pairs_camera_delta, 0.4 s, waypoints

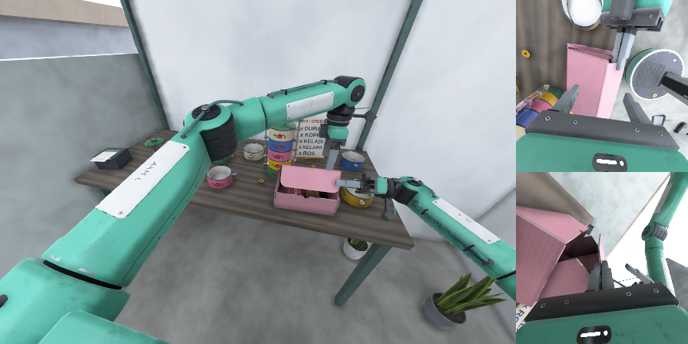R 276 38 587, -98 -10 16, -14 -15 -98, 2. L 234 -44 579, -1 83 55, -19 54 -82, 85. Base. Camera 536, 0 -80 -60

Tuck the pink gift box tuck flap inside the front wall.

R: position x=+0 y=+0 z=+1 rotation rx=+0.1 ry=+0.1 rz=+0.1 grip=-2 | L: position x=+0 y=+37 z=+26 rotation rx=+0.0 ry=+0.2 rz=+0.5 | base forward=+0 left=+0 turn_left=+0.0
